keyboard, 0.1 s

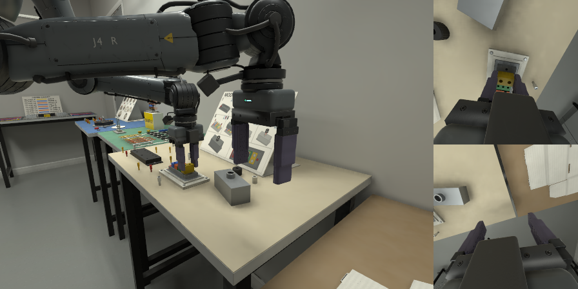R 69 126 346, 0 100 0, 50 0 -87, 94. L -94 226 637, 0 100 0, -79 0 -62, 35. Base. Camera 280, 0 25 97, 100 2 0

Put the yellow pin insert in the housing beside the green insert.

L> x10
